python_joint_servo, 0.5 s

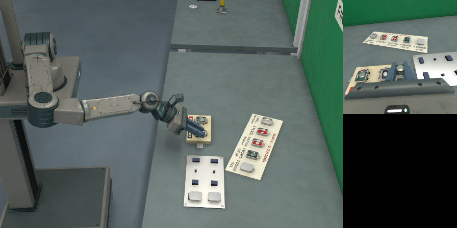R joints 84 93 80 106 -140 37 -125, 655 -295 73, 83 -10 -54, -12 -99 0, 19. Torso joints 523. Camera 493 -1566 1101, 4 80 -60, 100 -5 0
arm.servo_j([1.467, 1.622, 1.404, 1.859, -2.441, 0.648, -2.177])
arm.gripper.move(0.019)
torso.move(0.523)

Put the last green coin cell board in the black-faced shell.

arm.servo_j([1.402, 1.712, 1.410, 1.908, -2.580, 0.763, -2.093])
arm.gripper.move(0.017)
torso.move(0.525)
